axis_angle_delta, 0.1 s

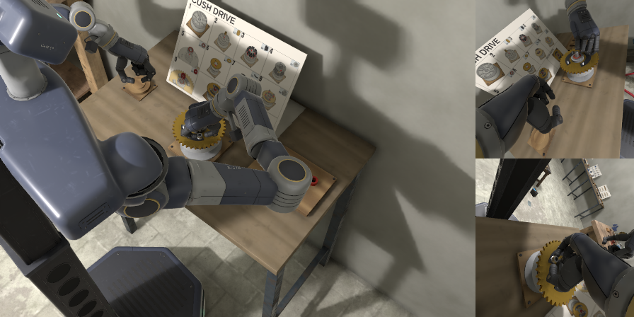R 387 -12 100, 12 16 -98, -79 61 0, 7, tips 18 31 106, 18 63 108, 6 43 73, -10 40 62, -21 40 57. L 361 224 151, -16 -21 -96, -79 62 -1, 6, tips 18 -31 106, 18 -62 108, 6 -43 74, -10 -40 66, -21 -39 60. Base. Camera -115 -685 1226, 39 40 -83, 72 -69 0

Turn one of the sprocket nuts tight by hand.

right position: 1.1 0.8 0.0; rotation: 0.79 -0.60 -0.08 0.3; gripper: 0.7; thumb: 0.0 0.0 0.0; index: -0.1 -0.1 0.0; middle: 0.0 0.0 0.1; ring: 0.0 0.0 0.2; little: 0.0 0.0 0.2
left position: 0.1 0.1 0.0; gripper: 0.6; thumb: 0.0 0.0 0.0; index: 0.0 0.0 0.0; middle: 0.0 0.0 0.0; ring: 0.0 0.0 0.0; little: 0.0 0.0 0.0
base: 0.0 0.0 0.0
